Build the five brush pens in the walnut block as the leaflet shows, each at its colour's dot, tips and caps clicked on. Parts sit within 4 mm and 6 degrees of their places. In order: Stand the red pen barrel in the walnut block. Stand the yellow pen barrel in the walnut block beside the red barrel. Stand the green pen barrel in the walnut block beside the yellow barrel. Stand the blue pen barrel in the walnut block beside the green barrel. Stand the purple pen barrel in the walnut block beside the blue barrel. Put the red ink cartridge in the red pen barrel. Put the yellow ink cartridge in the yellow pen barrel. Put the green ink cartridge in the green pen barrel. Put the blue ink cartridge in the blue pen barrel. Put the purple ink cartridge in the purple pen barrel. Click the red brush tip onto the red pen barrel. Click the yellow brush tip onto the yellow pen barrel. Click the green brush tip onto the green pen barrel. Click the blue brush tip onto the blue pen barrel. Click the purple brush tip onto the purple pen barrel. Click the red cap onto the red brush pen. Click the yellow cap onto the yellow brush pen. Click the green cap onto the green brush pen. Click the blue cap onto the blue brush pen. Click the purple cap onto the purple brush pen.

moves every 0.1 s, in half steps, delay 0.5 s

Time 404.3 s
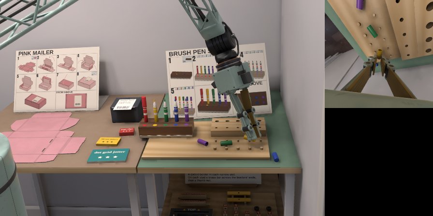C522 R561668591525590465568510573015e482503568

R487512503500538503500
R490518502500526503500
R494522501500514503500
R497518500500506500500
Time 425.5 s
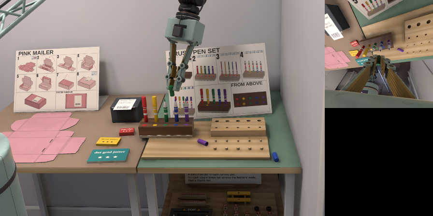C522 R493632633473587459587504452015e456498589

hold
R500502500
hold
hold
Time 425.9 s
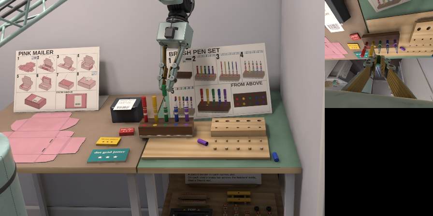C522 R488635637476579444592500461015e452510597

hold
hold
hold
hold
hold
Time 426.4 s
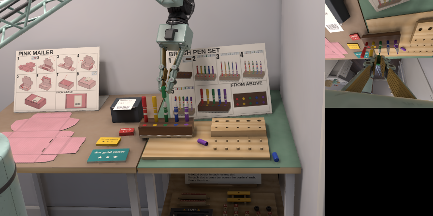C522 R488636637476579443592500461015e452512598

R500502500
R500506500
R500512500
R500514500
R500512500
R500510500
R500512500
R500512500
R500512500
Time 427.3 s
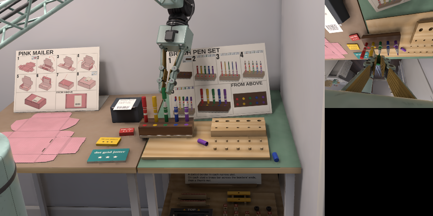C522 R488637637476579443592500461015e452513598

R500512500
R500512500
R500512500
R500512500
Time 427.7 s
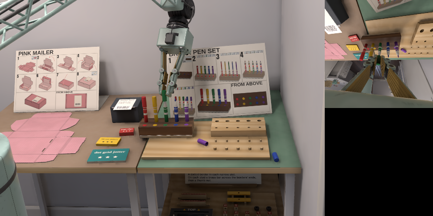C522 R488640637476579443592500461015e453515598

R500514500
R500512500
R500512500
R500512500
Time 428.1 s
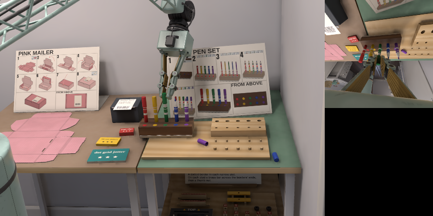C522 R488643637476579443592500461015e453517599

R500512500
hold
hold
hold
